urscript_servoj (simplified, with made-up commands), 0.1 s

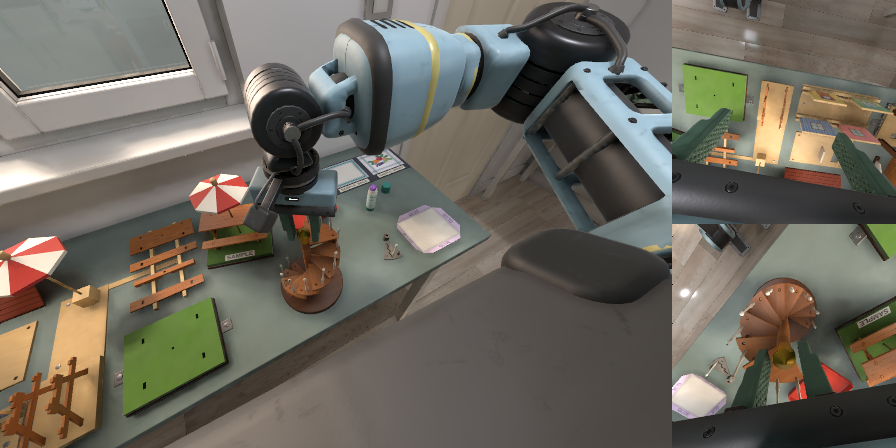R joints 130 29 -95 114 -79 86 -66, 423 -86 198, 0 0 -100, 50 87 0, 30. L joints 40 113 5 130 119 -88 38, 324 389 290, 0 0 -100, 0 100 0, 110. Torso joints 404. Base. Head -26 51. Camera 183 -33 522, 56 -27 -78, -43 -90 0
right: servoj([2.2664, 0.5130, -1.6665, 1.9957, -1.3864, 1.5012, -1.1512])
right: rq_move(185)
left: servoj([0.6901, 1.9746, 0.0804, 2.2674, 2.0694, -1.5436, 0.6632])
left: rq_move(0)
set_torso([0.404])
set_base([0.000, 0.000, 0.0000])
set_head([-0.4469, 0.8962])

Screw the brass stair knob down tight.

right: servoj([2.2363, 0.5145, -1.6320, 1.9963, -1.4006, 1.5292, -1.6249])
left: servoj([0.6900, 1.9752, 0.0816, 2.2669, 2.0701, -1.5439, 0.6630])
